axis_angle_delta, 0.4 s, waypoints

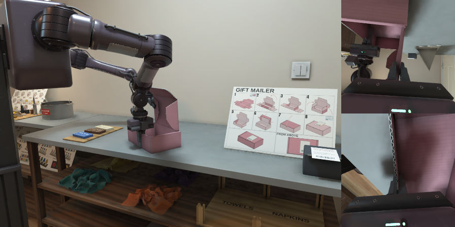R 429 -42 20, 0 0 -100, 100 -8 0, 3. L 582 54 170, -7 -89 -44, 100 -8 0, 9. Base. Camera -149 -1012 378, 60 78 -19, 79 -62 -2

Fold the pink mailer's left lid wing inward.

right position: -0.1 0.0 -0.7; rotation: -0.34 0.34 0.88 0.5; gripper: 0.0
left position: -0.1 -0.2 -0.1; rotation: -0.52 0.85 -0.10 0.3; gripper: 3.0
base: 0.0 0.0 0.0
